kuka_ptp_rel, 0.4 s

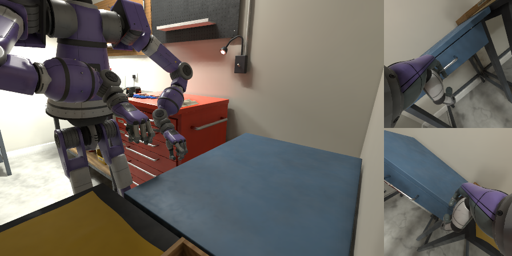R joints 67 32 -102 124 7 -86 97, 359 -25 922, 13 2 -99, 99 9 13, 15, tips 17 26 107, 17 68 108, 6 43 74, -10 40 66. L joints 35 55 -96 106 -47 -52 114, 317 178 783, 33 -7 -94, -92 20 -34, 18, tips 17 -23 106, 17 -70 108, 7 -43 74, -10 -40 66. Torso joints 534. Base. Camera 865 -380 1156, -62 73 -28, 76 65 1

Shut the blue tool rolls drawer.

END
